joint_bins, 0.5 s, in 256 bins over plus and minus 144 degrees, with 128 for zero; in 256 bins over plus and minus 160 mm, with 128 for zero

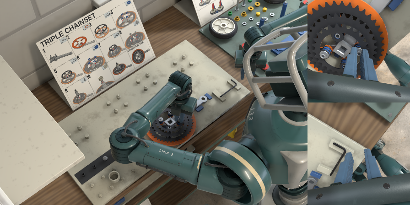R joints 108 67 -117 132 -92 78 -66, 331 -253 77, 0 -1 -100, -76 -65 0, 23. L joints 88 27 -96 109 -94 84 -167, 394 60 62, 0 1 -100, -93 -36 0, 8. Torso joints 361. Base. Camera -178 693 1347, 43 -39 -81, -71 -70 -4

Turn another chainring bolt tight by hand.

128 128 128 128 128 128 128 53 128 128 128 128 128 128 156 45 128 128 128 128
